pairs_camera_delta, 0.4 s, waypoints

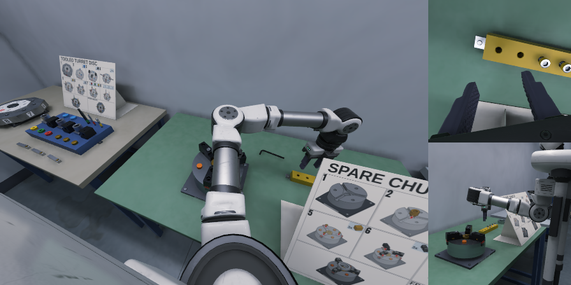R 398 95 595, 0 72 69, 100 -6 7, 52. Base. Camera 613, 0 -72 -70

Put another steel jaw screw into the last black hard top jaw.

position x=+76 y=+23 z=+5 rotation rx=+0.3 ry=-3.5 rz=-3.9 | base forward=+0 left=+0 turn_left=+0.0
